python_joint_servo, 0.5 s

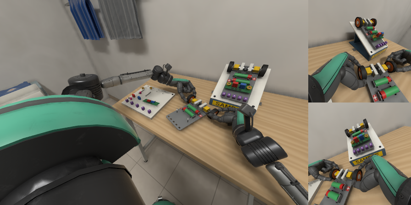R joints 49 13 -63 102 4 -47 110, 512 194 890, 13 87 -47, 99 -14 1, 26, tips 19 18 124, 15 72 125, 6 46 62, -10 43 56, -22 41 51. L joints 64 80 -66 84 140 -49 -16, 535 345 886, -10 -71 -70, -99 16 -1, 30, tips 14 -15 124, 14 -74 125, 7 -45 63, -10 -43 56, -22 -42 51. Torso joints 201. Base. Head 52 33. Camera 132 70 1259, 41 66 -63, 77 -62 -14
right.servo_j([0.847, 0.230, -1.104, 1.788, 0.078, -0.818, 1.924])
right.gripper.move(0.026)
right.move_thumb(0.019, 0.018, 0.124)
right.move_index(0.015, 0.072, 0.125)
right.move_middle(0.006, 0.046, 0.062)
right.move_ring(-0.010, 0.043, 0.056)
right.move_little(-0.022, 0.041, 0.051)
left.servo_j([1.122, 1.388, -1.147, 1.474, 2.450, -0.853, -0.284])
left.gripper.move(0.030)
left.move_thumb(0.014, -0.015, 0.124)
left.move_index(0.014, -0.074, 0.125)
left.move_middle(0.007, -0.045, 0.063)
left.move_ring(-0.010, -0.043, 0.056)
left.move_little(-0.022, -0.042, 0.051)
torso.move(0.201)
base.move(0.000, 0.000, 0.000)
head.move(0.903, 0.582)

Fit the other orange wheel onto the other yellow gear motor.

right.servo_j([0.871, 0.191, -1.116, 1.747, 0.090, -0.850, 1.903])
right.gripper.move(0.011)
right.move_thumb(0.017, 0.043, 0.118)
right.move_index(0.018, 0.048, 0.118)
right.move_ring(-0.010, 0.044, 0.055)
right.move_little(-0.021, 0.041, 0.051)
left.servo_j([1.122, 1.385, -1.147, 1.468, 2.451, -0.856, -0.286])
left.gripper.move(0.015)
left.move_thumb(0.016, -0.041, 0.119)
left.move_index(0.018, -0.050, 0.119)
left.move_little(-0.021, -0.042, 0.051)
